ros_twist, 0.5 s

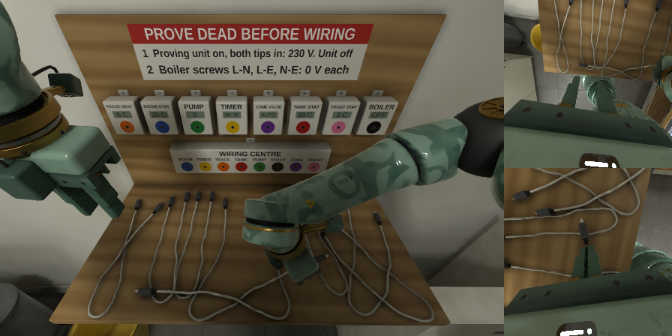R 376 -111 149, 16 -40 -90, -94 -35 0, 3. L 345 207 365, 13 -3 -99, -13 -99 2, 31. Base. Head 0 39. Camera 149 0 591, 78 0 -63, 0 -100 0

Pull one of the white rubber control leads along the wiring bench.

right_twist: {linear: {x: -0.038, y: -0.030, z: -0.058}, angular: {x: 0.00, y: 0.00, z: -0.28}}
right_gripper: {position: 0.022}
left_twist: {linear: {x: 0.000, y: 0.000, z: 0.000}, angular: {x: 0.00, y: 0.00, z: 0.00}}
left_gripper: {position: 0.031}
cmd_vel: {linear: {x: 0.000, y: 0.000}, angular: {z: 0.000}}
head: {pan: 0.00, tilt: 0.00}
